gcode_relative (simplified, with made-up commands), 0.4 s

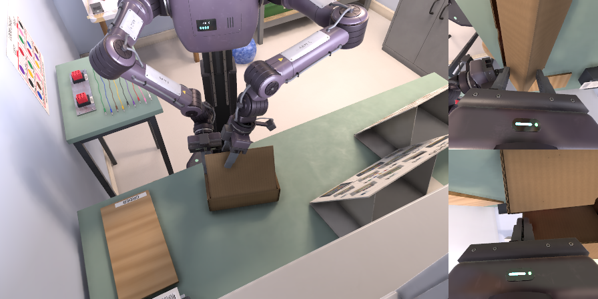R 503 -86 953, 93 1 -36, 0 100 1, 2. L 509 -20 1022, 7 -38 -92, 100 2 7, 56. Base. Camera 1085 -45 1764, -63 2 -78, 10 99 -6

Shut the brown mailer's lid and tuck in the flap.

T1 G91 G1 X-0.7 Y0.4 Z0.4 A0.0 B0.0 C0.0 S0.1
T2 G91 G1 X3.6 Y0.4 Z-3.6 A-0.1 B-10.1 C0.3 S44.2
